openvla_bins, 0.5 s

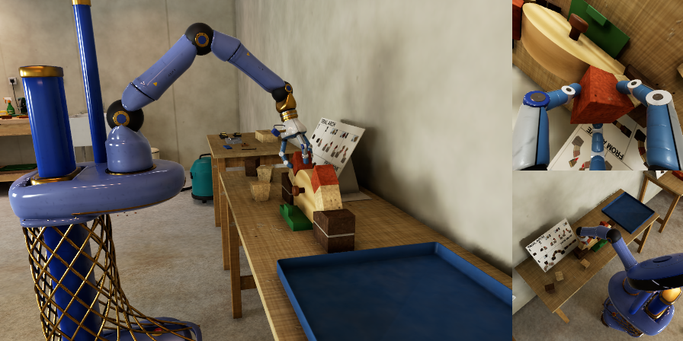R 159 -31 1285, 27 96 -3, -20 8 98, 58, tips 0 -35 146, 35 19 146, -31 18 146. Base. Camera 453, -3 -97 -24

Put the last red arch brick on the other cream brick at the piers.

129 129 124 129 126 127 77 128 128 128 128 128 128 128 128 128 128 128 128
